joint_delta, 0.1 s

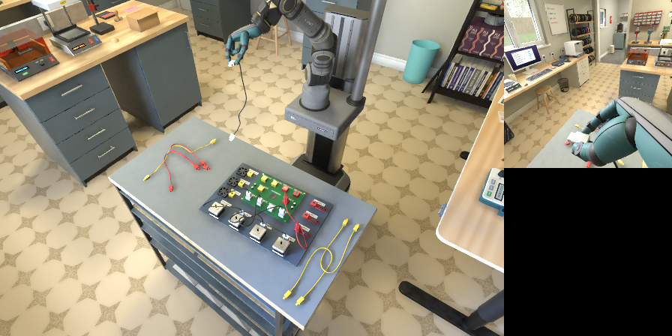R joints -42 40 -101 41 -135 -80 -102, 585 -16 1318, 70 22 -68, 18 -98 -12, 5, tips 13 29 104, 12 55 106, 5 37 52. Torso joints 508. Base. Camera 1203 568 1758, -51 -45 -73, -62 78 -5

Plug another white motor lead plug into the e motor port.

R497500498501499500500495t501508498i502490497m500500500 B512471500
